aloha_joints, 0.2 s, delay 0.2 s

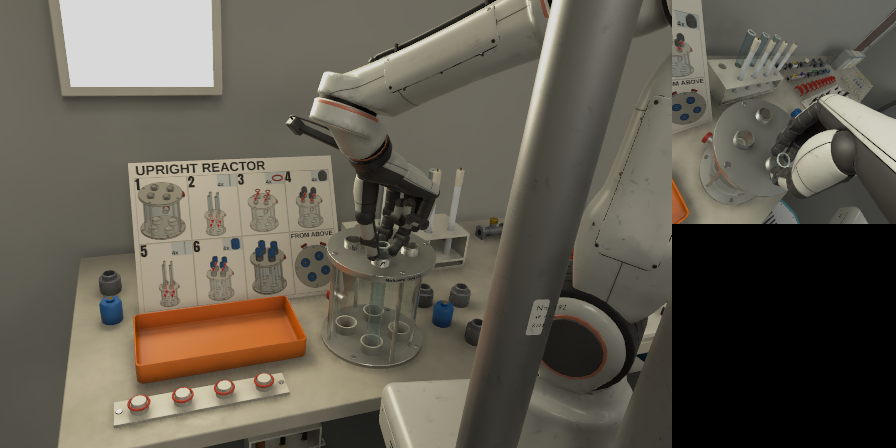R joints -46 -12 132 -64 84 91, 395 150 224, 0 0 -100, 62 -79 1, 16, tips 21 48 177, 34 85 179, 8 86 178, -15 61 80, -31 59 73. Torso joints 494. Base. Camera -405 374 642, 89 -16 -42, -15 -99 7
[-0.801, -0.211, 2.312, -1.111, 1.462, 1.586, 0.12, 0.021, 0.048, 0.177, 0.034, 0.085, 0.179, 0.008, 0.086, 0.178, -0.015, 0.061, 0.080, -0.031, 0.059, 0.073, 0.494, 0.000, 0.000, 0.000]

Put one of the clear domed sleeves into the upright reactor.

[-0.800, -0.216, 2.313, -1.106, 1.456, 1.580, 0.17, 0.021, 0.044, 0.176, 0.033, 0.089, 0.178, 0.008, 0.091, 0.178, -0.015, 0.060, 0.081, -0.031, 0.058, 0.074, 0.494, 0.000, 0.000, 0.000]
